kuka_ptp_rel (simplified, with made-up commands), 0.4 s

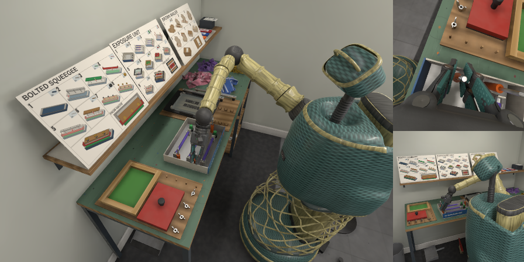R joints 116 38 64 120 -76 -43 0, 648 32 81, 13 48 -87, 96 -27 0, 18. Torso joints 493. Camera 602 747 937, 5 -74 -68, -100 -8 2

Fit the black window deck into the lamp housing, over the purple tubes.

PTP_REL {A1 -0.06, A2 0.09, A3 0.11, A4 -0.08, A5 0.40, A6 -0.04, A7 -0.27}
GRIP(28.9)
